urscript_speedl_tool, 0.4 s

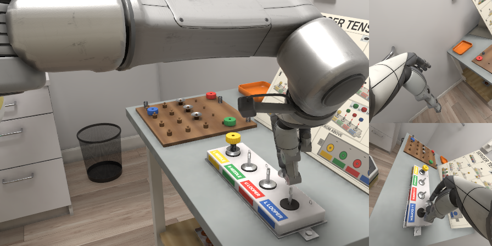R 151 321 508, 6 100 0, 5 -1 100, 8, tips 17 34 122, 18 68 123, 7 48 69, -11 45 62. L -96 134 1250, 0 100 0, -97 0 -24, 104, tips 9 10 133, 25 -112 135, 6 -113 135, -11 -113 131. Base. Camera 1222, -2 41 91, 100 4 0

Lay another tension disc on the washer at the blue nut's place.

speedl(in_tool([-0.011, -0.025, 0.038, 0.00, 0.00, 0.00]), a=5) # right
rq_move(255) # right
set_thumb([0.000, 0.000, 0.000]) # right
set_index([0.000, 0.000, 0.000]) # right
set_middle([0.000, 0.000, 0.000]) # right
set_ring([0.000, 0.000, 0.000]) # right
speedl(in_tool([0.000, 0.000, 0.000, 0.00, 0.00, 0.00]), a=5) # left
rq_move(0) # left
set_thumb([0.000, 0.000, 0.000]) # left
set_index([0.000, 0.000, 0.000]) # left
set_middle([0.000, 0.000, 0.000]) # left
set_ring([0.000, 0.000, 0.000]) # left
set_base([0.000, 0.000, 0.000])
